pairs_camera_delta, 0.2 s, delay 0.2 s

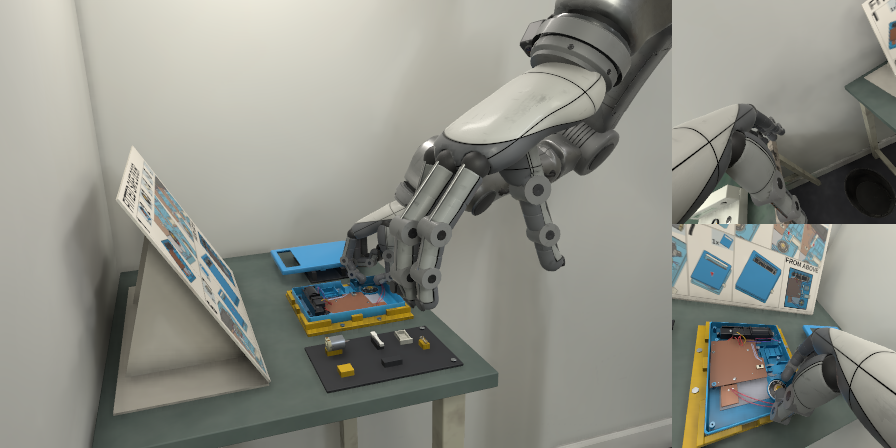R 60 100 1002, -2 99 10, -93 -6 37, 4, tips 17 36 122, 19 66 124, 7 48 78, -11 43 71. L 107 31 433, 4 96 28, 92 -15 36, 104, tips 9 10 133, 25 -112 135, 6 -113 135, -11 -113 131. Base. Camera 410, -4 -96 -29

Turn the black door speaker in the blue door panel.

R: position x=+0 y=+1 z=-1 rotation rx=+0.9 ry=+16.7 rz=+3.6 grip=+1 thumb thumb_x=-1 thumb_y=-1 thumb_z=+0 index index_x=+0 index_y=+1 index_z=+0 middle middle_x=+0 middle_y=-1 middle_z=+3 ring ring_x=+0 ring_y=+0 ring_z=+0 | L: position x=+0 y=+0 z=+0 | base forward=+0 left=+0 turn_left=+0.0
